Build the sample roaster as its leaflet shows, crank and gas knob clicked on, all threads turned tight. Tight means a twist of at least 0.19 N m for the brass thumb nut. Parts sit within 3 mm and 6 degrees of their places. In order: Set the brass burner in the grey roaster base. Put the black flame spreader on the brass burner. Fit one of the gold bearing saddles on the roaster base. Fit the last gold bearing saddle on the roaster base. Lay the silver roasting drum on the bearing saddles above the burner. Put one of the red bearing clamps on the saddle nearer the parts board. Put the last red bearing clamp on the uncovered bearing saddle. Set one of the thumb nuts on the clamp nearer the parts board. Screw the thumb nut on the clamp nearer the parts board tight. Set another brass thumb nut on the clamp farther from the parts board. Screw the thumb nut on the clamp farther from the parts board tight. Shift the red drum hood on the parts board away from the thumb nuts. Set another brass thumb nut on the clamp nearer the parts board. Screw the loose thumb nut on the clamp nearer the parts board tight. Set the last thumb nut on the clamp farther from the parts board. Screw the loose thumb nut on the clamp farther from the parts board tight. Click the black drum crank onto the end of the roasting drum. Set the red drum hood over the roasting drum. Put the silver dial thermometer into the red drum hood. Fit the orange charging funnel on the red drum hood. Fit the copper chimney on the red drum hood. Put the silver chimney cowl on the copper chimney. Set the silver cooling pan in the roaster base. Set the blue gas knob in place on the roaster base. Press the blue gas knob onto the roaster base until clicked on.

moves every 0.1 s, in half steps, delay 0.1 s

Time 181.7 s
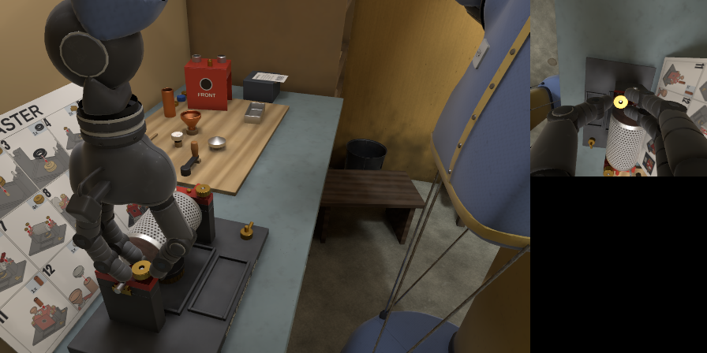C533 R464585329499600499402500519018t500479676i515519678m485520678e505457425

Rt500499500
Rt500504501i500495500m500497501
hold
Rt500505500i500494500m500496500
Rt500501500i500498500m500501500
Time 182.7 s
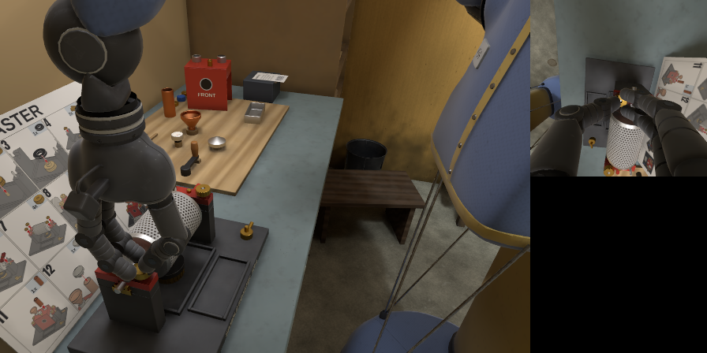C533 R464585329499600499402499521000t500492673i515511677m485515677e505457425

R504502499500602500500t500512494i500487494
R504502499500604500500t500513494m500486494
R504502499500604500500t500513493i500486494m500485494
R506502499498604500500t500514492i500485493
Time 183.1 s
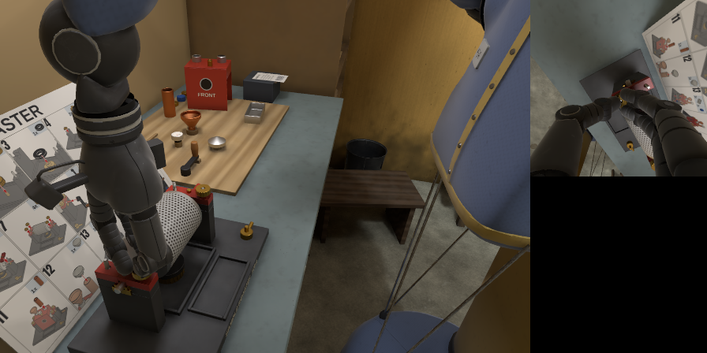C533 R464584328499600500438500579000t500492673i515511677m485515677e500465428

R506502499498604500500t500515492m500484493
R506502499500604500500
R506502497500602498500t500516491i500484492m500483492
R508502497500602498500
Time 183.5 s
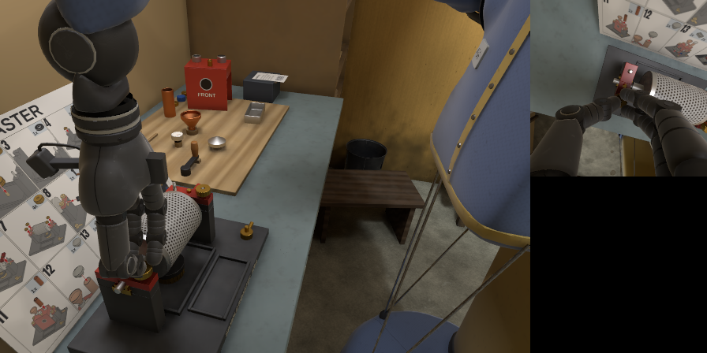C533 R463584329499600499520501598000t500492673i515511677m485515677e495476431

R508502497500600500500t500517490i500483491m500482492
R508502497500598500500
R508502497498598500500t500519489i500482491m500481491
R507502495498594498500
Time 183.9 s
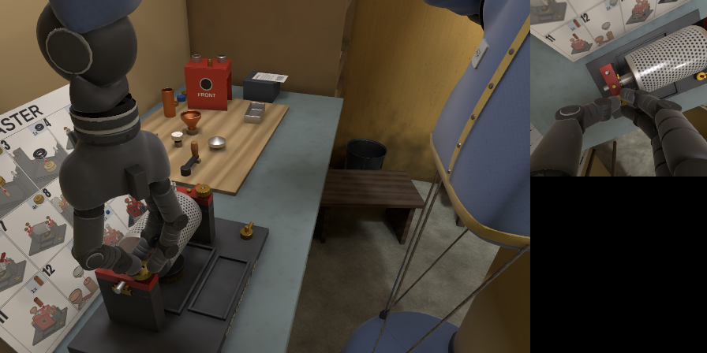C533 R462585329499600500575501566000t500492673i515511677m485515677e493482432

R507502495498588498500t500520488i500481490m500480491e498508498
R507502495498590498500e501496496
R507502495500596500500t500522487i500480490m500479490e498512498
R507502493500596498500e499506496
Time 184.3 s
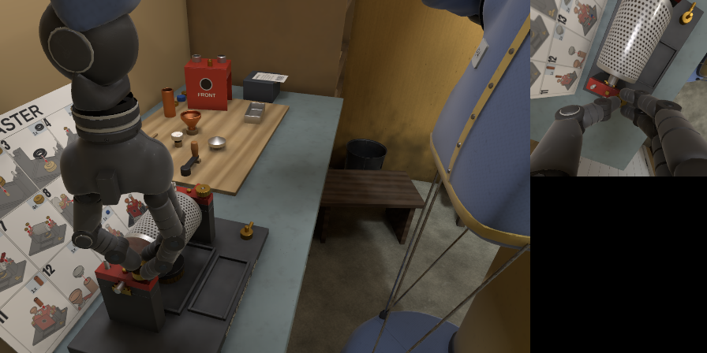C533 R463585330499600499600501503000t500492673i515511677m485514677e493484433

R505502493498592498500e500502498
R505502493498588500500
R505502493498586500500e496516501
R505502493498588498500e500498500
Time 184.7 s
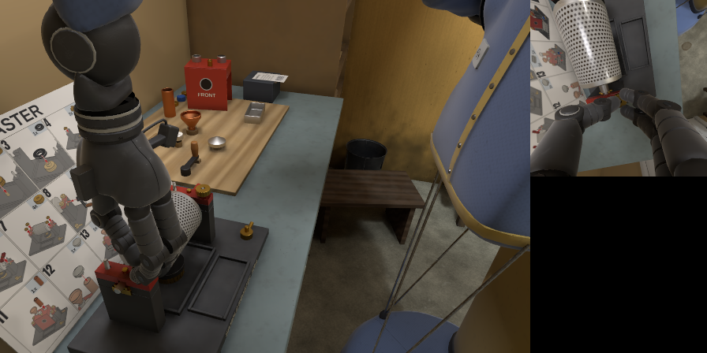C533 R463585330499600500574501433000t500491673i515510677m485514677e492485433

R505502493498588498500
R505502493498588500500e498506502
R505502495498586500500e500500502
R505502495498586500500e497512505
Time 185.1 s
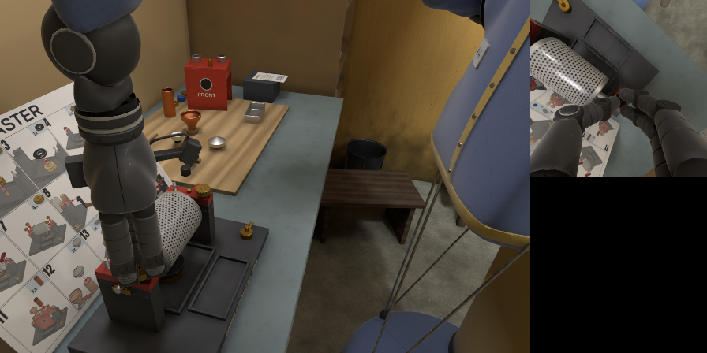C533 R464585330499600500526501403000t500491673i515510677m485514677e492485433

R505502495496588501500e495516505
R505502495496588501500e500496502
R503502495498588500500
R505502495498586500500e493524505
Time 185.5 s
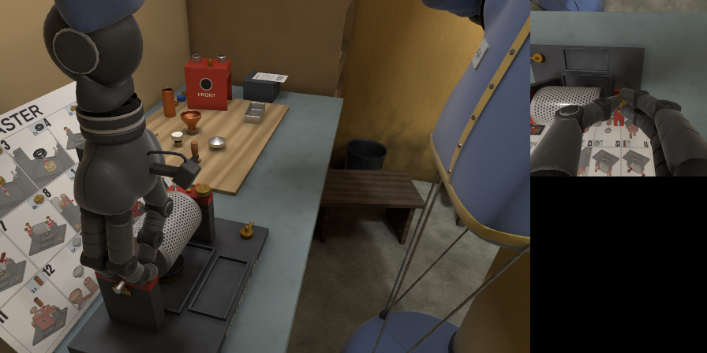C533 R464585330499600500462500407000t500491673i515510677m485514677e493484433

R505502495498586500500e499504504
R505502495498588500500e501498504
R506502497498566500500
R504502497498530500500
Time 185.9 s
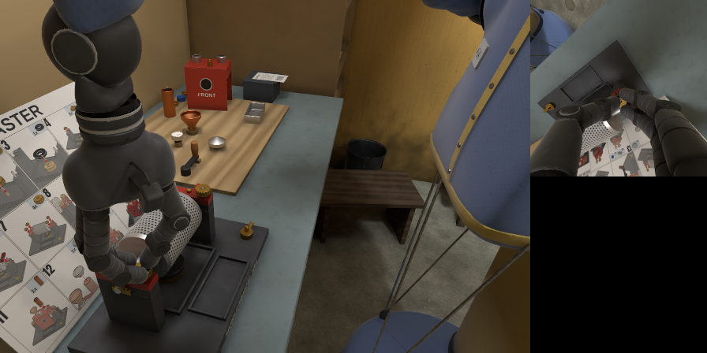C533 R464585329499600500411499455000t500492673i515511677m485514677e492485433

hold
hold
R504496497e504488497
R504490497500494500500t500513493i500488494m500486494e510468497
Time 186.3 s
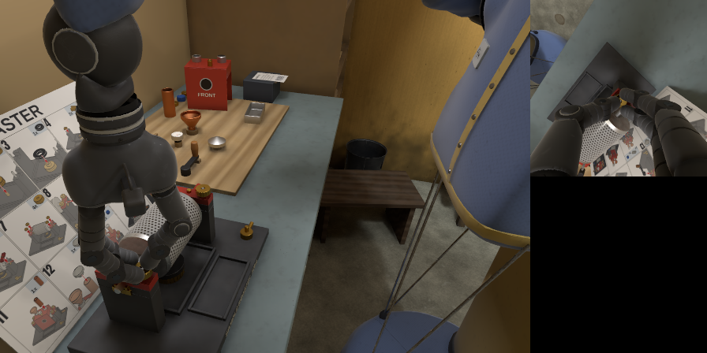C533 R464585329499600499408499461000t500492673i515511677m485514677e492484433

R504488499500464500500t500497500i500501499m500498499e515452494
R504486499500432500500t500487503i500509501m500506501e516454496
R504486499500414500500t500485503i500511501m500508501e513462494
R502492502500406500500t500489503m500507501e513466494
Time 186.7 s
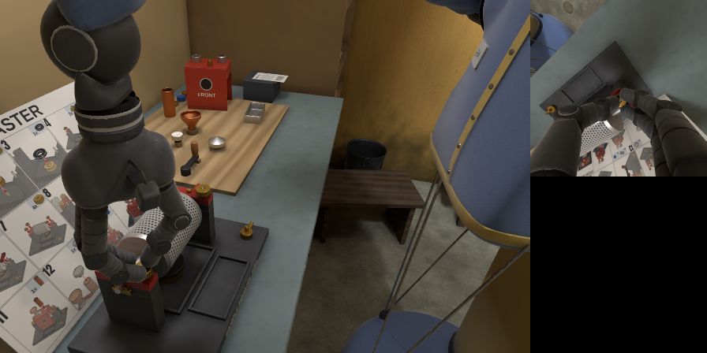C533 R464583329500600499426499432009t500484675i515515677m485517677e496475431

R499498504500402500500t500496501m500503500e513466494
R498500502500400500500i500501500
R498498500500400500500
R500498500500408500500
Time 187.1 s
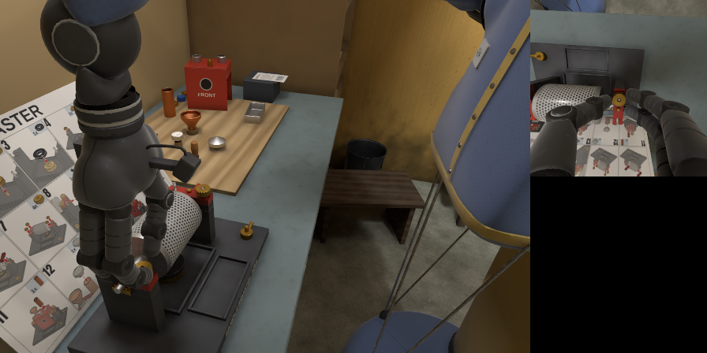C533 R464583329499600499482499402021t500477676i515521678m485521678e498469430

R500496500500414500500
R500498500500412500500
R500496500500404500500
R500496500500398500500
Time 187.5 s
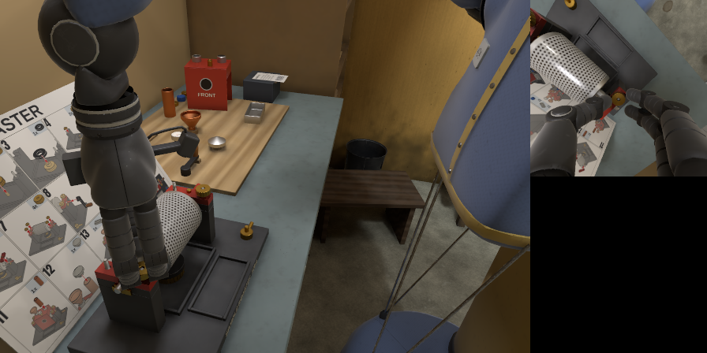C533 R463583329500600499548500412021t500477676i515521678m485521678e501462428

R500496500500394500500
R502498500500398500500e529460476
R502498498500408500500e523470478
R502496498500416502500e507492493
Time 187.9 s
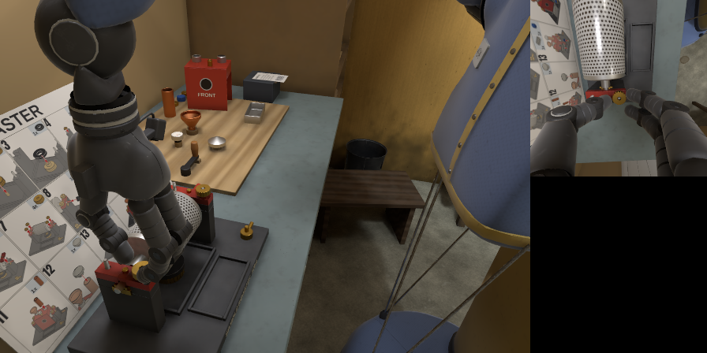C533 R463583329500600499596500471021t500477676i515521678m485521678e507454424

R500496500500418500500e496506501
R502498502500418500500e492510503
R502498500500418500500e496506501
R504498499500418500500e496508501
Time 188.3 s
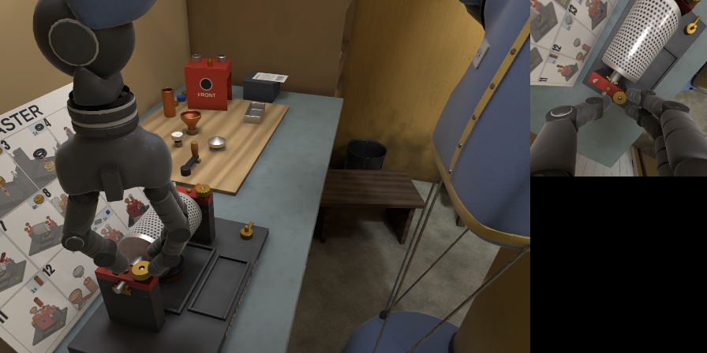C533 R463583329500600499594501533021t500477676i515521678m485521678e508453423

R504496497500416500500e498506498
R504498499500416500500e496506501
R504498499500418500500e494508501
R504498499500418500500e496506501
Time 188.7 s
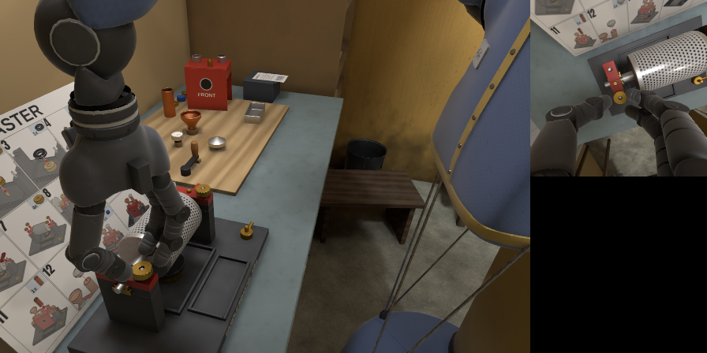C533 R464583328500600499550501587021t500477676i515521678m485521678e507453423

R502498500500418500500e501500496
R504498499500416500500e502500498
R504496499500416500500e496506503
R504496501500418500500e498504500
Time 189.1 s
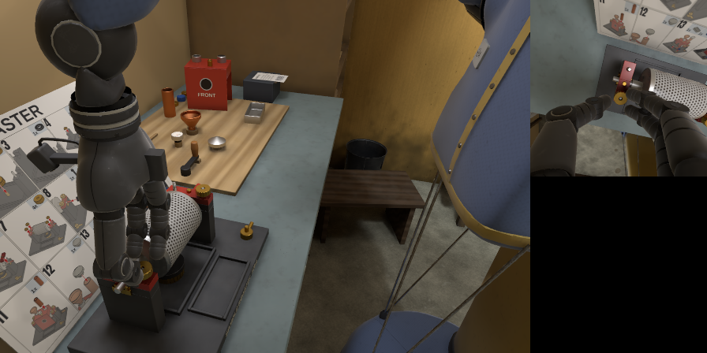C533 R464583328500600499490501599021t500477676i515521678m485521678e508453423

R502498502500418500500e500500498
R504498501500418502500e500500498
R504496501500418502500e494508503
R502498502500418500500e498504500
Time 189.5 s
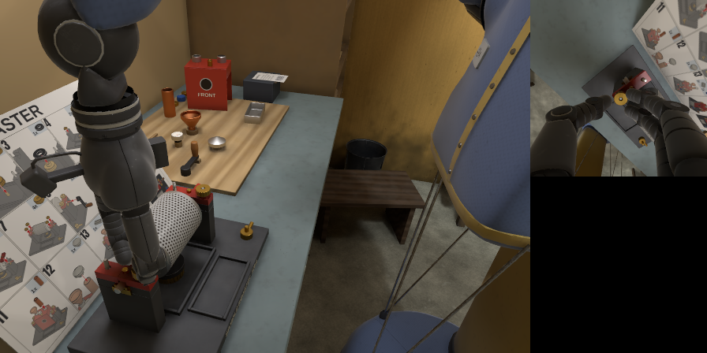C533 R464583328499600499434500575021t500477676i515521678m485521678e508453423

R500504502500416500500e497504496
R502506502502418500500e499504496
R504508501502442500500
R502508502500476500500
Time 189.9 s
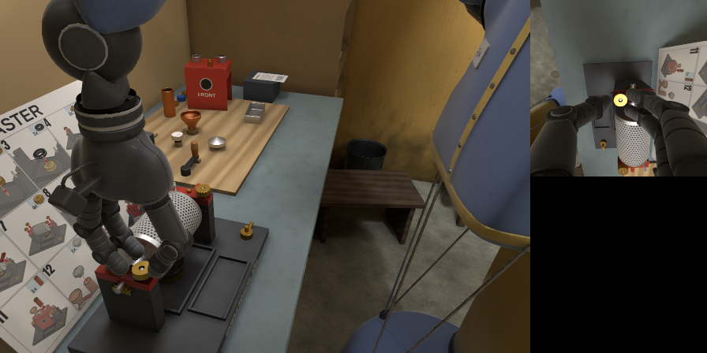C533 R464584329499600500403499524021t500477676i515521678m485521678e508452422

R502504500
hold
R502498500500500500500
hold
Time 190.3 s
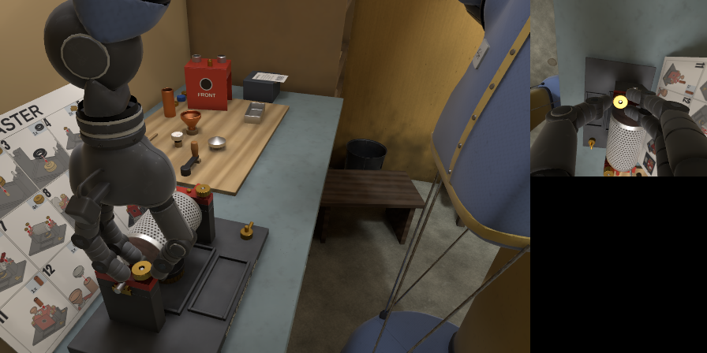C533 R464586329500600499402500519021t500477676i515521678m485521678e508453422

Rt500501500m500499500
Rt500505500i500496500m500496500
hold
Rt500505500i500496500m500496500
Rt500502500i500496500m500501500
Rt500499500i500496500
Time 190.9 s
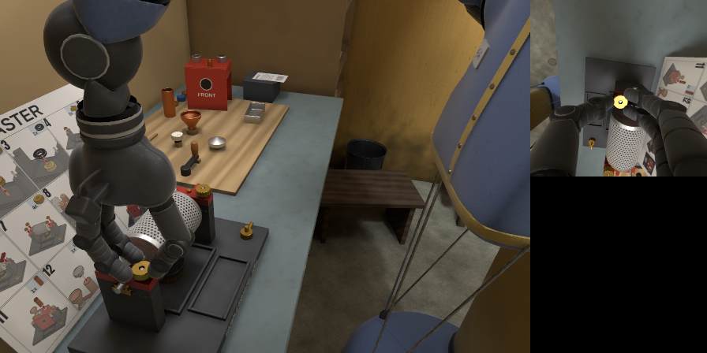C533 R464586329500600499402500519014t500482677i515517678m485519678e508453422

Rt500502499i500499500m500498499
Rt500515494i500491496m500488496
R502498500500502500500t500524489i500484493m500481493
R502496500500532500500t500523489i500484493
R502498500500576500500
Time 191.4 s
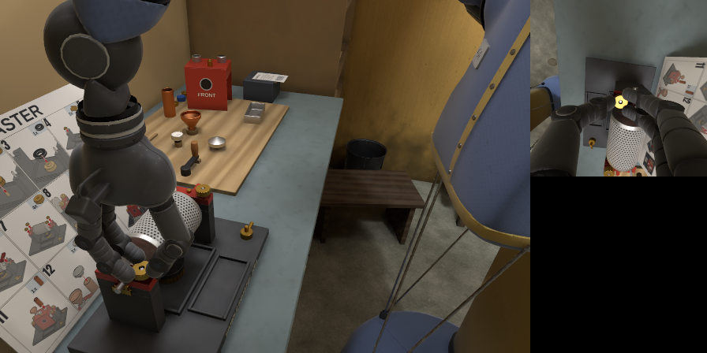C533 R464585328499600499403500523001t500490673i515512676m485515677e508453422

R502502498500602500500t500512494
R504502497498608500500t500513494m500485494
R504502499498606502500t500514493i500487494
R504502499500606500500m500484493
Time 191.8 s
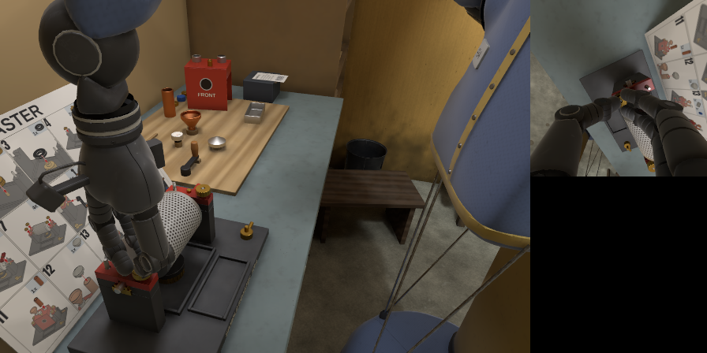C533 R464585328499600499435500576000t500492673i515512676m485515677e503460426

R504502499500606500500t500515492i500486493
R506502499500604500500
R506502499500604500500t500516491i500485493m500483492
R506502497500604500500
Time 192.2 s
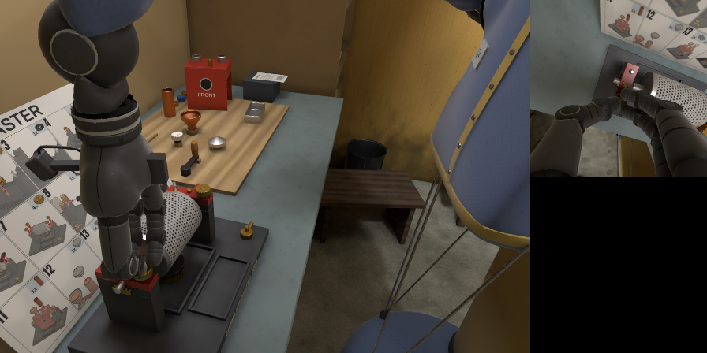C533 R463585328499600499517501599000t500492673i515512676m485515677e497472430

R506502497500602500500t500518490i500484492m500482492
R508502497498600498500
R508502497498600498500t500519489i500483492m500481491
R508502497500600500500
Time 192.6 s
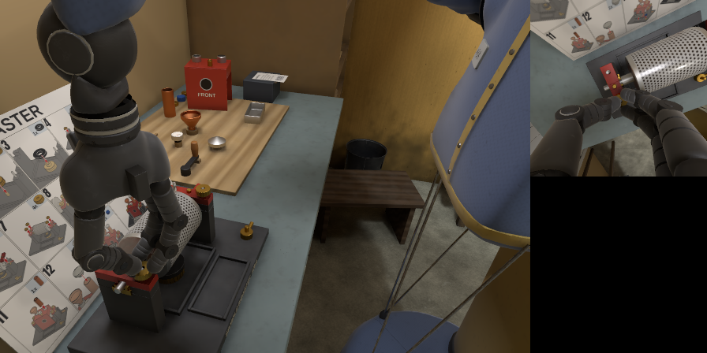C533 R463585329499600499574501567000t500492673i515512676m485514677e494479432

R507502495500598500500t500520488i500482491m500480491
R507502495498594498500
R507502495498590498500t500522487i500481490m500479490e496514501
R507502495498588498500e501494496
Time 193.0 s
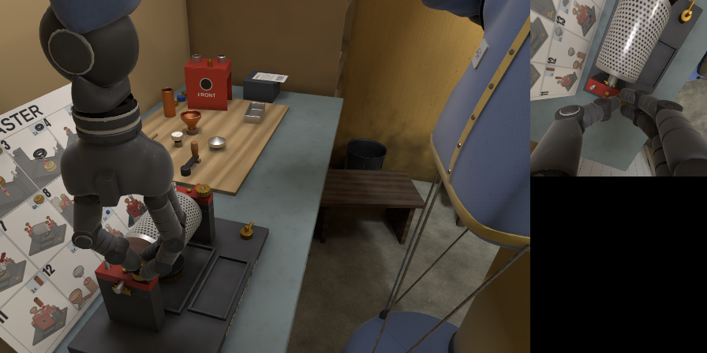C533 R463585330499600500600501501000t500492673i515511676m485514677e492486433

R507502493500588500500e499506496
R505502493498588500500e498508498
R505502495498588498500e500500500
R505502495498588498500
